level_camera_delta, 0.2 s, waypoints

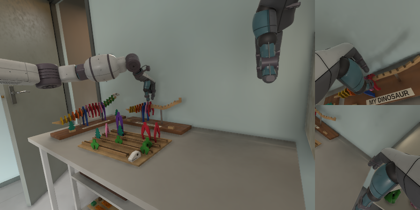R 234 12 359, 0 100 0, 51 0 86, 119, tips 21 -14 152, 30 130 154, 6 130 155. L -57 146 1053, 1 100 3, -49 3 -87, 14, tips 21 -34 153, 23 -82 154, 9 -55 82. Base. Camera 338, -1 18 98, 100 6 0

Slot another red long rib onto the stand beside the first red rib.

R500500499500500500500 L506490460500498500501t500501500i500499500m500500508 B500500500
